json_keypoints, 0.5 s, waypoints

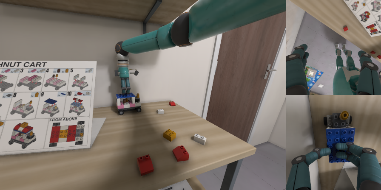R 615 -377 98, 0 0 -100, -91 42 0, 11, tips 0 -14 128, 12 13 129, -12 13 129. L 455 221 341, 0 0 -100, 0 -100 0, 126, tips 0 75 145, 12 -74 147, -12 -74 147. Base. Head -46 15. Camera 169 -66 238, 67 -69 -26, -72 -70 0
{"right": {"points": [615.4, -377.2, 218.0, 629.2, -383.4, 97.9, 601.3, -370.5, 98.0], "thumb": [0.0, -14.4, 128.4], "index": [11.5, 13.4, 129.4], "middle": [-11.5, 13.4, 129.4]}, "left": {"points": [455.2, 221.3, 461.1, 455.7, 147.9, 341.3, 455.2, 294.0, 340.9], "thumb": [0.0, 75.1, 145.4], "index": [11.5, -74.0, 146.5], "middle": [-11.5, -74.1, 146.5]}, "base": [0.0, 0.0, 0.000], "head": [-0.801, 0.268]}

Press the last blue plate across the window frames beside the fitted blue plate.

{"right": {"points": [614.8, -379.3, 235.0, 630.8, -387.0, 114.8, 596.8, -370.8, 115.2], "thumb": [0.0, -17.0, 131.9], "index": [11.5, 16.9, 132.9], "middle": [-11.5, 17.3, 133.4]}, "left": {"points": [456.1, 220.2, 461.9, 456.2, 147.1, 342.0, 455.9, 293.2, 341.9]}, "base": [-0.3, -0.1, 0.000], "head": [-0.799, 0.269]}
